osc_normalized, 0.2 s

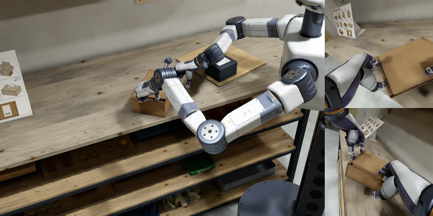R 561 -12 101, 26 19 -95, 96 -3 26, 40, tips 15 8 124, 15 83 126, 6 44 75, -10 40 66, -22 39 60. L 656 111 99, -1 -34 -94, -100 3 0, 37, tips 15 -11 124, 15 -82 125, 6 -43 74, -10 -41 66, -22 -39 60. Base. Camera 168 1437 1121, 24 -76 -61, -96 -28 -3

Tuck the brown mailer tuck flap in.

[-0.004, 0.002, -0.040, 0.000, 0.000, 0.000, 0.19, 0.000, 0.000, 0.000, 0.000, 0.000, 0.000, 0.000, 0.000, 0.000, 0.000, 0.000, 0.000, 0.000, 0.000, 0.000, 0.000, 0.000, 0.000, 0.000, 0.000, 0.000, 0.25, 0.000, 0.000, 0.000, 0.000, 0.000, 0.000, 0.000, 0.000, 0.000, 0.000, 0.000, 0.000, 0.000, 0.000, 0.000, 0.000, 0.000, 0.000]
